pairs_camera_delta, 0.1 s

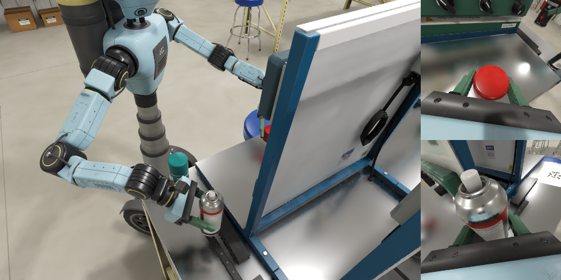R 7 201 698, 84 47 28, -17 70 -70, 65. L 238 -19 1000, -5 98 -19, -100 -5 2, 65. Camera 793, 2 -71 -71

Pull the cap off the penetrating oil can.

R: position x=-20 y=+48 z=-12 rotation rx=-0.4 ry=+3.9 rz=+3.8 grip=-10 | L: position x=+9 y=+22 z=+25 rotation rx=+0.1 ry=-0.4 rz=-0.4 grip=-10
